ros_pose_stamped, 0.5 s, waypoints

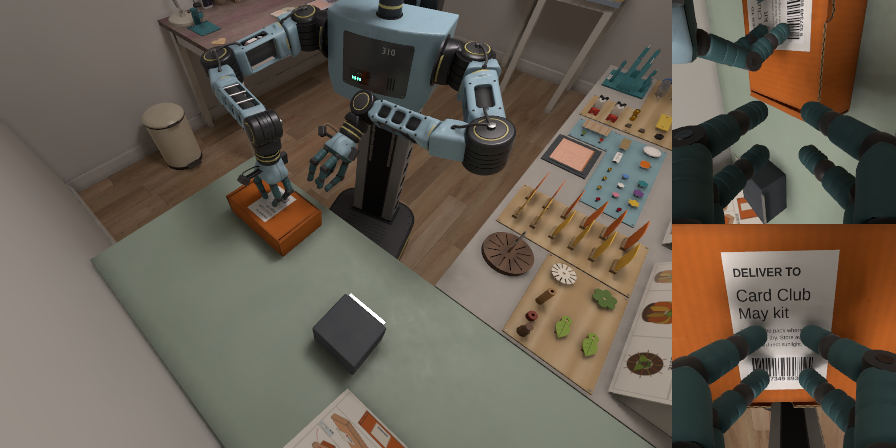R 485 -120 90, 4 -2 -100, -28 -96 1, 22, tips 19 -19 131, 19 19 131, -19 19 131, -19 -19 131. L 423 -9 142, 73 -23 -64, -61 19 -77, 22, tips 18 19 132, 19 -19 131, -19 -19 131, -19 19 131. Base. Camera 921 295 752, -52 -27 -81, -46 89 0
right_pose: {position: {x: 0.4847, y: -0.1199, z: 0.0899}, orientation: {x: 0.990, y: -0.141, z: 0.019, w: 0.006}}
right_gripper: {position: 0.0219}
right_thumb: {thumb_x: 0.0186, thumb_y: -0.0191, thumb_z: 0.1312}
right_index: {index_x: 0.0186, index_y: 0.0190, index_z: 0.1311}
right_middle: {middle_x: -0.0186, middle_y: 0.0190, middle_z: 0.1314}
right_ring: {ring_x: -0.0186, ring_y: -0.0191, ring_z: 0.1310}
left_pose: {position: {x: 0.4233, y: -0.0086, z: 0.1423}, orientation: {x: -0.536, y: 0.730, z: -0.342, w: 0.251}}
left_gripper: {position: 0.0219}
left_thumb: {thumb_x: 0.0184, thumb_y: 0.0192, thumb_z: 0.1315}
left_index: {index_x: 0.0186, index_y: -0.0189, index_z: 0.1314}
left_middle: {middle_x: -0.0186, middle_y: -0.0188, middle_z: 0.1313}
left_ring: {ring_x: -0.0186, ring_y: 0.0194, ring_z: 0.1311}
base: {forward: 0.0000, left: 0.0000, turn_left: 0.000}

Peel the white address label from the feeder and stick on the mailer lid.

right_pose: {position: {x: 0.4704, y: -0.1155, z: 0.0742}, orientation: {x: 0.990, y: -0.140, z: 0.020, w: 0.006}}
right_gripper: {position: 0.0216}
right_thumb: {thumb_x: 0.0186, thumb_y: -0.0186, thumb_z: 0.1314}
right_index: {index_x: 0.0186, index_y: 0.0194, index_z: 0.1309}
right_middle: {middle_x: -0.0186, middle_y: 0.0185, middle_z: 0.1309}
right_ring: {ring_x: -0.0186, ring_y: -0.0193, ring_z: 0.1314}
left_pose: {position: {x: 0.4212, y: -0.0084, z: 0.1433}, orientation: {x: -0.536, y: 0.730, z: -0.342, w: 0.251}}
left_gripper: {position: 0.0214}
left_thumb: {thumb_x: 0.0184, thumb_y: 0.0191, thumb_z: 0.1315}
left_index: {index_x: 0.0186, index_y: -0.0186, index_z: 0.1315}
left_middle: {middle_x: -0.0186, middle_y: -0.0192, middle_z: 0.1314}
left_ring: {ring_x: -0.0186, ring_y: 0.0200, ring_z: 0.1309}
base: {forward: -0.0001, left: -0.0001, turn_left: 0.000}
